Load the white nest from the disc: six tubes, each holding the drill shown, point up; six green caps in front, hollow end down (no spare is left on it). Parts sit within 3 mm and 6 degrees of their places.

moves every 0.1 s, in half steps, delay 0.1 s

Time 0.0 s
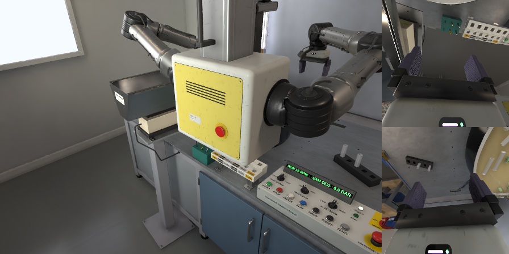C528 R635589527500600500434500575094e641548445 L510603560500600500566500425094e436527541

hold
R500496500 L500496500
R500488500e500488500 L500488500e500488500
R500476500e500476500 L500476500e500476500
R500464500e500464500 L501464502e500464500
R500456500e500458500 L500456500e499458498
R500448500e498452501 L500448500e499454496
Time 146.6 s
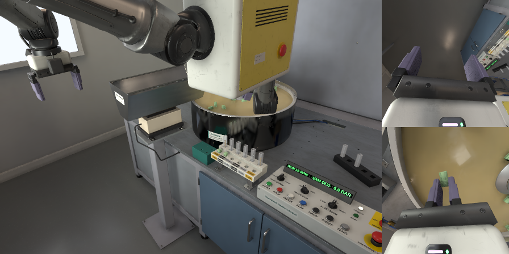C528 R571641579481598497482499598016e577615498 L402558418500600500572500569094e425482345

R451506381509480456500e511506383
R451510381511480456500e514498384
R451514383513480455500
R452516385514480455500
R452522387518480453500
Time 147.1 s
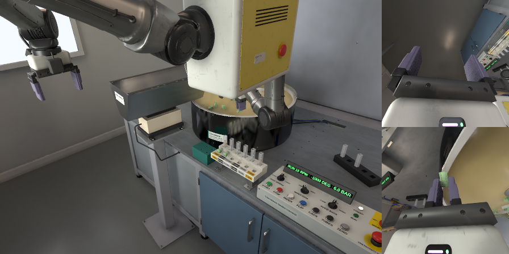C528 R558643549520598508465500594016e580614469 L402558418500600500572500569094e425482345

R453528391521480455500e517478410
R453534391523478454500e517476425
R457540396525478454500e510478439
R458550400527480453500e497482451
R462562407529480455500e494492479
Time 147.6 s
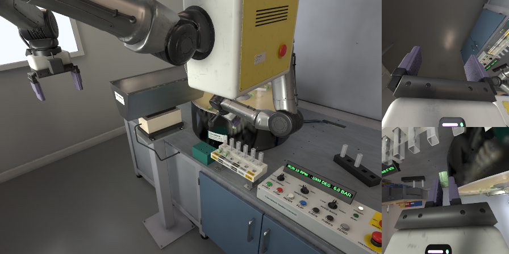C528 R547651521554578533448500585016e583609450 L403558418500600500572500569094e425482345

R470578421530480457500e486502502
R479590439527482462500e471508516
R490590463521486471500e463512523
R500580484514490484500e466512526
R507560496506496492500e479510522
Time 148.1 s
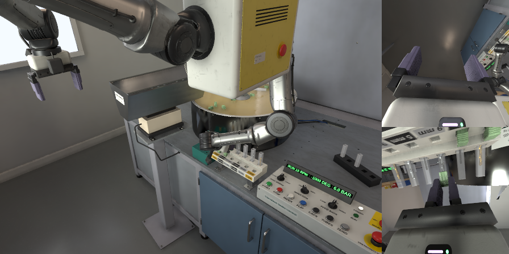C528 R541672505568546558435500576016e576611454 L402557418500600500572500569094e425481345

R509536502e487506514
R503518503
hold
R500502500
hold
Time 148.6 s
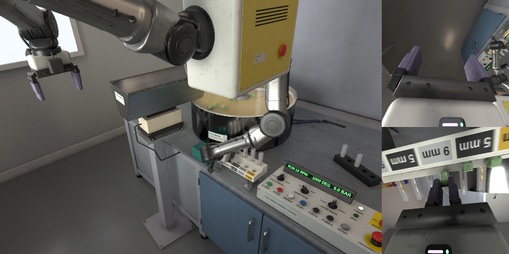C528 R542679505568544559435500576016e574612456 L403558418500600500572500569094e425482345

hold
R502502499
R502506499
R502512499
R500514500
R498514501
R498514501
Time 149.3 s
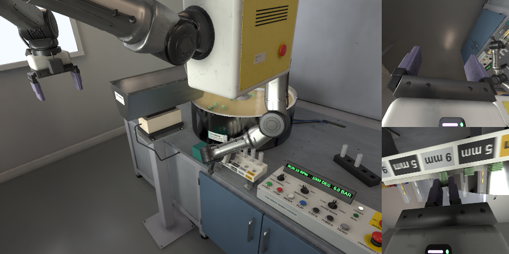C528 R542682505568544559435500576016e572612457 L403558418500600500572500569094e425482345

R500512500
R502508499
hold
hold
R500500500
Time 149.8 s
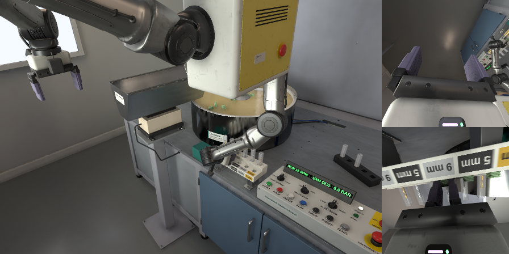C528 R542684505568544559435500576016e572612457 L403558418500600500572500569094e425482345

hold
R500500500500500500510
hold
hold
R500498500
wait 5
R492480492e509498495
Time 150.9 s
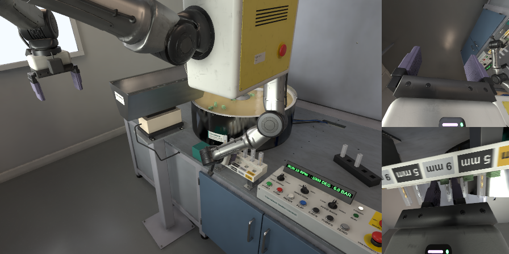C528 R542683505568544559435500576026e572612457 L403558418500600500572500569094e425482345

R480454487500498500500e516496489
R475422501500492500500e533494485
R478402527498484501500
R485402564493472506500
R491418594487460512500
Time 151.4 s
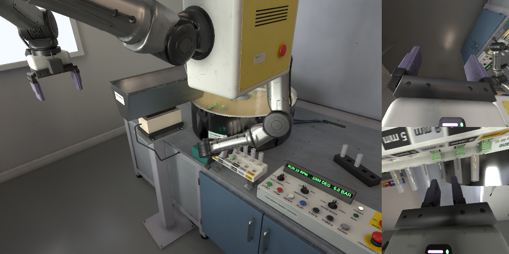C528 R538667507563546563429500570026e581611456 L402558418500600500572500569094e426482345

R494436614478454517500
R498452619470454519500e577502574
R499464623466454520500e571500592
R499470625462454519500e562498603
R501474622459454516500e552494612
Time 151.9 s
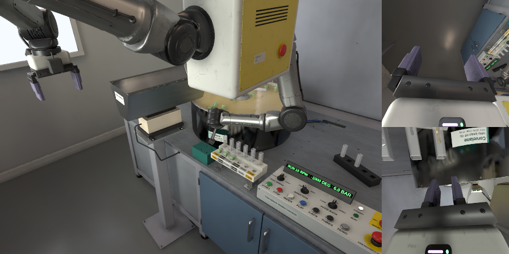C528 R536653536527570567407501537026e599611476 L403557418500600500572500569094e425482345

R502478620456456512500e542488623
R504480619455458508500e531480635
R506482619452458505500
R507484616449458502500
R509486616448460498500
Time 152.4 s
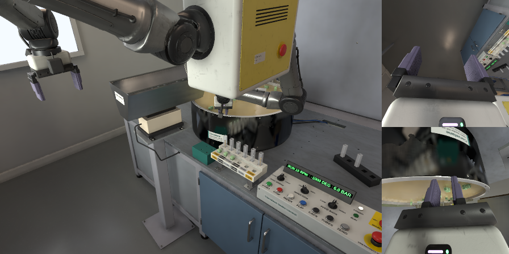C528 R537648567500593538400501499026e606606510 L403558418500600500572500569094e425481345

R511488615445462495500e474450648
R512490611445464490500
R514492598449474489500
R511498576456484489500
R506506544469492492500
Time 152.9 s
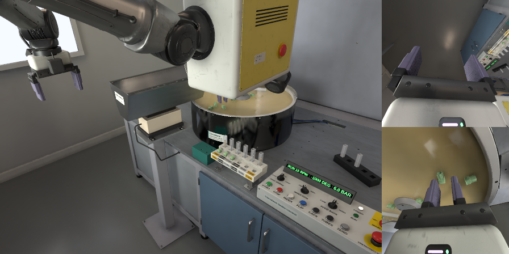C528 R540645595503600492405500469026e593594542 L403558418500600500572500569094e425482345

R504510522482498495500
R504510505
R502506501
R500502500
hold
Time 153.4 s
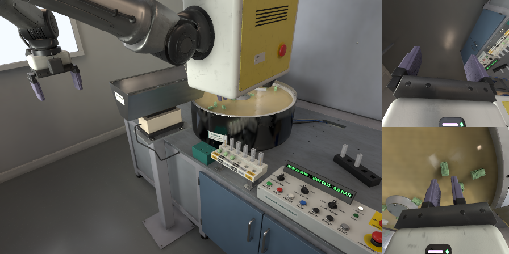C528 R541647600506598480405499468026e588592545 L403558418500600500572500569094e425482345

hold
hold
R501516496499504498500
R502532491499508498500
R501542489500508500500
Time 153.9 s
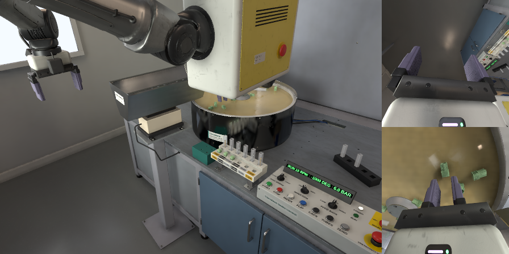C528 R541650599506598480405500470026e588593544 L403558418500600500572500569094e425482345

R502540493
R501530496
R499520498
R499510498
hold
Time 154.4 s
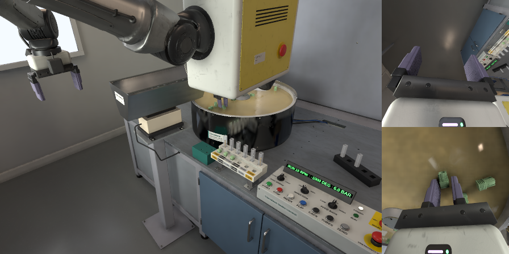C528 R541657598506598480404500472026e586595543 L402558418500600500572500569094e425482345

hold
R500500500500500500484
hold
hold
hold
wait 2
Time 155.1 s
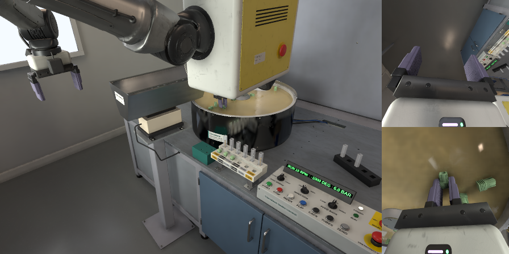C528 R541657598506598480404500472016e586595543 L403558418500600500572500569094e425482345

hold
R500500500500500500494
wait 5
R500474494
R499452482500504500500
R499450442502516501500
R498466401506530500500
R498486372521538500500
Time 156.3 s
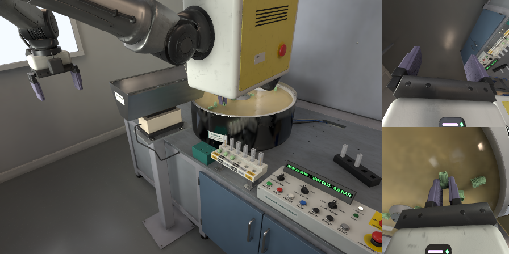C528 R541649590504598482402500479016e595598536 L402558418500600500572500569094e425482345

R497500370534540503500
R498508372544538500500
R500510373549538497500
R500512373552538494500
R502514373556538491500
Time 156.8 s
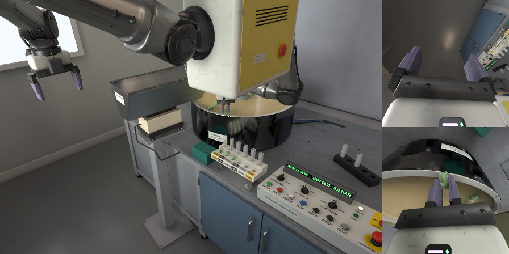C528 R541649558503599516401501513016e609606504 L402558418500600500572500569094e425482345

R503518375556536487500
R505518376557536480500
R508520378558538476500
R510524377559538471500e455506388
R512532378557538466500e438504395
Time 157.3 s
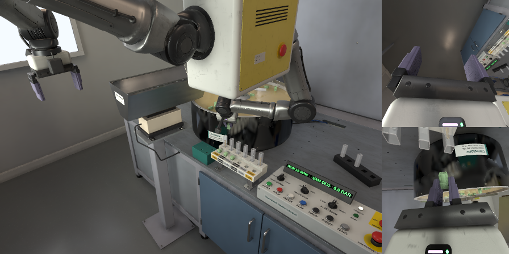C528 R543654526529577556411500546016e605609471 L403558418500600500572500569094e425482345

R516538384558538461500e412496377
R517552396551536459500e390492381
R521566409543532459500e390498431
R521574442533526468500e407512493
R522576473523518477500e428520532
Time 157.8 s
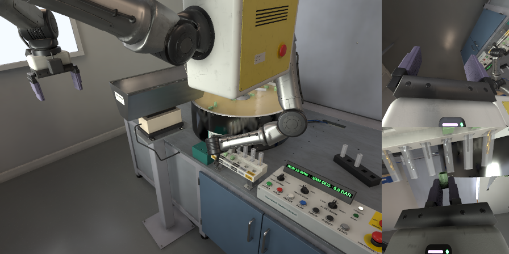C528 R547667498568531567430501571016e580609450 L402557417500600500572500569094e425481345

R519562493511510489500
R513540501
R507520502498502501500
R504510501
hold
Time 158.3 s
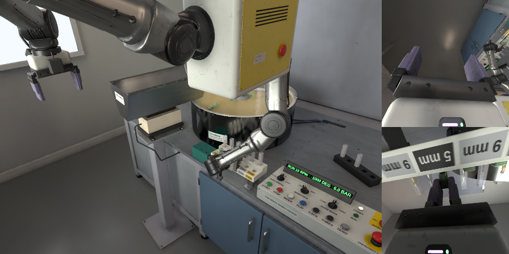C528 R550678497574521564435500576016e573612455 L403558418500600500572500569094e425482345

R500500500
hold
hold
R501504502
R501508502
R501510502
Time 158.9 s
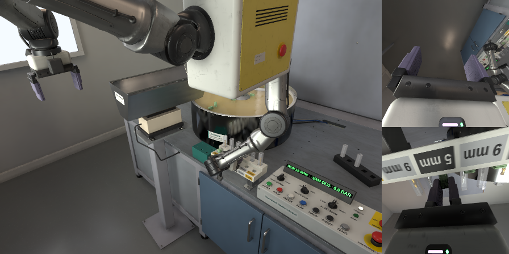C528 R551679497574521564435500576016e573612456 L403558418500600500572500569094e425482345

R500512500e494504514
R500514500e492504517
R501514502e491504513
R500512500
R499510498
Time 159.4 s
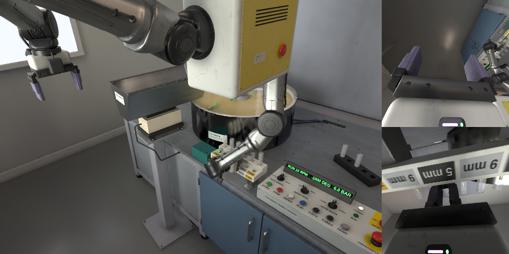C528 R550682497574521564434500576016e571613459 L402558418500600500572500569094e425482345

hold
R500502500
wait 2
R500500500500500500510
R500498500
hold
